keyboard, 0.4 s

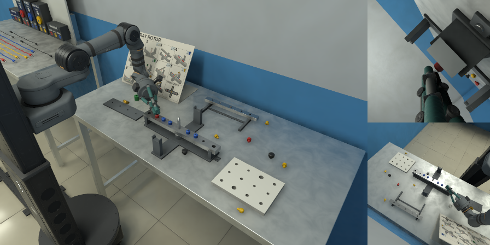R -129 689 987, 35 10 -93, -5 99 10, 3. Base. Camera 777, -1 61 79, 100 1 0

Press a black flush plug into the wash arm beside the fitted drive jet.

> d9 r38 s12 i16 e4 l14 z40
